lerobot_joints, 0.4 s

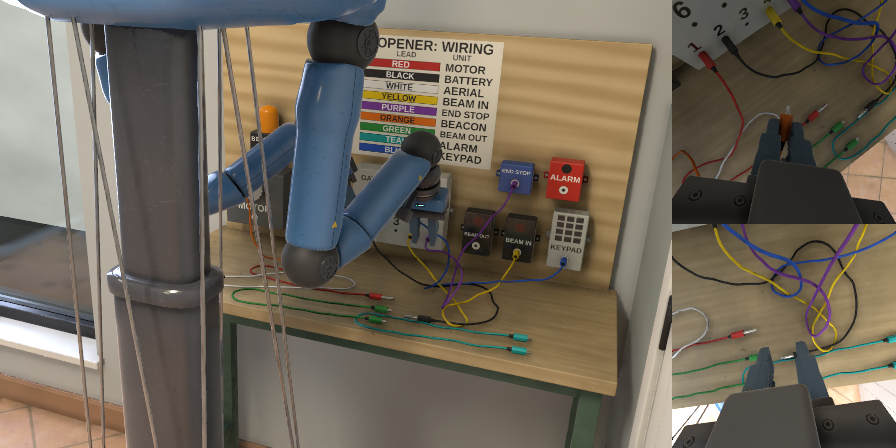R joints 25 -15 140 10 -103 -21, 369 -309 185, 39 0 -92, 0 -100 0, 27. L joints -42 12 112 2 -97 -4, 445 -120 200, 30 -33 -90, -72 -69 0, 13. Torso joints 778. Base. Camera -986 -597 699, 89 32 -34, 35 -94 3
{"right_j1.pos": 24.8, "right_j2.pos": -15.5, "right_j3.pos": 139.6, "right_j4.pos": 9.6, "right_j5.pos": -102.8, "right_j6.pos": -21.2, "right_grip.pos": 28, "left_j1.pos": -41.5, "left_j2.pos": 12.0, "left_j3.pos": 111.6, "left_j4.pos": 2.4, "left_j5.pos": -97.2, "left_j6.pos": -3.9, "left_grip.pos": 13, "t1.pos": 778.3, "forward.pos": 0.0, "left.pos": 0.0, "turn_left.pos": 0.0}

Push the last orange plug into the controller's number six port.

{"right_j1.pos": 24.8, "right_j2.pos": -15.5, "right_j3.pos": 139.6, "right_j4.pos": 9.7, "right_j5.pos": -102.8, "right_j6.pos": -21.2, "right_grip.pos": 28, "left_j1.pos": -43.3, "left_j2.pos": 17.8, "left_j3.pos": 101.9, "left_j4.pos": -12.2, "left_j5.pos": -94.3, "left_j6.pos": 23.3, "left_grip.pos": 0, "t1.pos": 778.3, "forward.pos": 0.0, "left.pos": 0.0, "turn_left.pos": 0.0}
